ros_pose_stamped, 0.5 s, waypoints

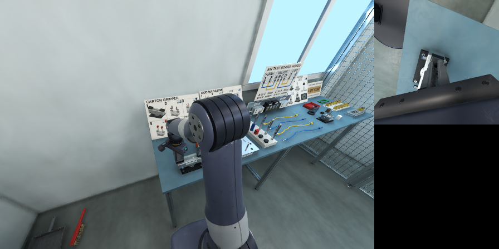R 462 91 969, -1 0 -100, 73 69 0, 8. Base. Camera 24 135 1550, 76 -17 -62, -22 -98 0
pose: {position: {x: 0.4617, y: 0.0915, z: 0.9689}, orientation: {x: -0.395, y: -0.919, z: 0.000, w: 0.004}}
gripper: {position: 0.0084}
base: {forward: 0.0000, left: 0.0000, turn_left: 0.000}

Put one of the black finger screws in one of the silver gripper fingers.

pose: {position: {x: 0.4615, y: 0.0920, z: 0.9674}, orientation: {x: -0.846, y: -0.533, z: 0.003, w: 0.001}}
gripper: {position: 0.0000}
base: {forward: -0.0001, left: 0.0001, turn_left: 0.000}
